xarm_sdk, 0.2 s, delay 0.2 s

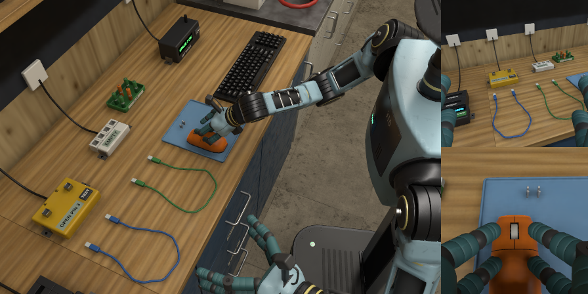R 550 -150 62, 67 -20 -72, -29 -96 -1, 24, tips 19 -20 131, 19 20 131, -19 20 131, -19 -20 131. L 406 335 318, 84 -51 -17, -53 -84 -9, 112, tips 19 66 131, 19 -66 131, -19 -66 131, -19 66 131. Base. Camera 361 608 960, 12 -61 -78, -99 -14 -4
right.set_servo_cartesian([550.2, -150.2, 61.8, -179.5, -44.1, -17.4])
right.set_gripper_position(180)
right.move_thumb(18.6, -19.8, 130.8)
right.move_index(18.6, 20.0, 131.1)
right.move_middle(-18.6, 20.3, 130.8)
right.move_ring(-18.6, -20.2, 130.9)
left.set_servo_cartesian([405.6, 335.4, 317.8, -152.1, -78.6, -59.8])
left.set_gripper_position(850)
left.move_thumb(18.6, 66.1, 131.0)
left.move_index(18.6, -66.1, 131.0)
left.move_middle(-18.6, -66.1, 131.0)
left.move_ring(-18.6, 66.2, 131.0)
base.move(0.0, 0.0, 0.0)

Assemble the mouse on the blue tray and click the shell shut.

right.set_servo_cartesian([546.4, -147.2, 94.8, -179.5, -45.7, -12.9])
right.set_gripper_position(529)
right.move_thumb(18.6, -42.9, 130.8)
right.move_index(18.6, 42.9, 131.1)
right.move_middle(-18.6, 54.1, 129.4)
right.move_ring(-18.6, -45.9, 130.2)
left.set_servo_cartesian([408.3, 335.3, 317.2, -152.0, -78.5, -59.9])
base.move(0.0, 0.1, 0.0)
